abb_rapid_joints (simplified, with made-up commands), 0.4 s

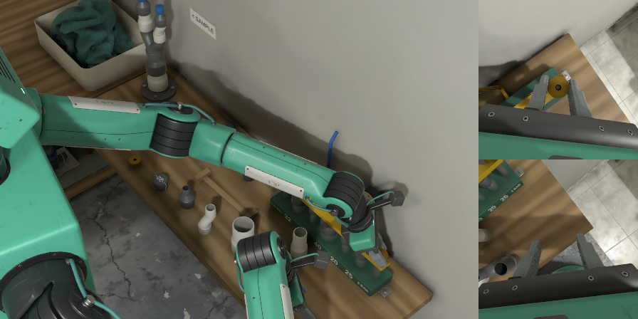R joints 43 41 -62 122 -148 99 82, 525 -190 922, 41 -12 -90, -30 -95 -1, 55. L joints 65 -4 -78 50 -128 58 22, 753 -133 870, 38 -26 -88, -56 -83 1, 30. Torso joints 706. Base. Camera 49 -854 2190, 31 61 -73, 89 -46 -1
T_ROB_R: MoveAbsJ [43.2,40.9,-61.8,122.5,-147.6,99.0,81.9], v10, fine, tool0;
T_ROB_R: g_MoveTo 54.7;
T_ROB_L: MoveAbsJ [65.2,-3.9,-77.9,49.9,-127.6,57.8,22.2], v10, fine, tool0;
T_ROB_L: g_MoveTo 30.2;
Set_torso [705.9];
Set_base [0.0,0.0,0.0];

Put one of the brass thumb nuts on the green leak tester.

T_ROB_R: MoveAbsJ [43.2,40.9,-61.8,122.6,-147.6,99.1,82.0], v10, fine, tool0;
T_ROB_R: g_MoveTo 55.2;
T_ROB_L: MoveAbsJ [65.1,-3.8,-77.8,49.8,-127.0,57.7,21.5], v10, fine, tool0;
T_ROB_L: g_MoveTo 46.2;
Set_base [0.0,-0.1,0.0];
